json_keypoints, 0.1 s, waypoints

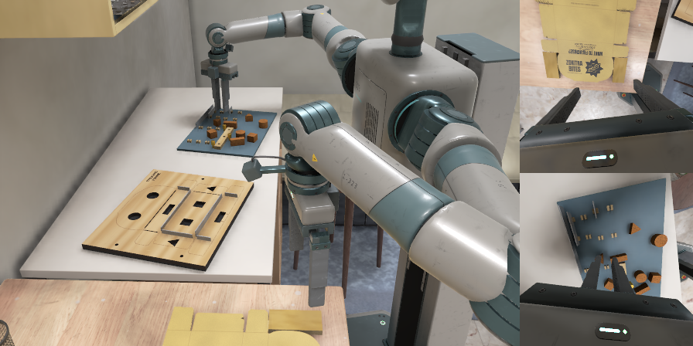R 407 -687 81, 0 1 -100, -74 67 1, 26. L 354 364 207, 0 0 -100, 0 -100 0, 128. Base. Camera 516 980 761, -12 -86 -50, -99 16 -3
{"right": {"points": [407.2, -687.3, 200.8, 424.0, -701.7, 80.7, 390.2, -671.3, 80.9]}, "left": {"points": [354.5, 364.1, 327.5, 354.6, 289.7, 207.7, 354.3, 437.7, 207.3]}, "base": [0.0, 0.0, 0.000]}

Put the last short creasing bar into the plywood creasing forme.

{"right": {"points": [380.3, -759.2, 198.5, 400.6, -770.5, 78.6, 361.1, -747.8, 78.4]}, "left": {"points": [354.8, 364.0, 327.2, 354.8, 290.1, 207.2, 354.5, 438.1, 207.3]}, "base": [-0.5, -0.2, 0.000]}
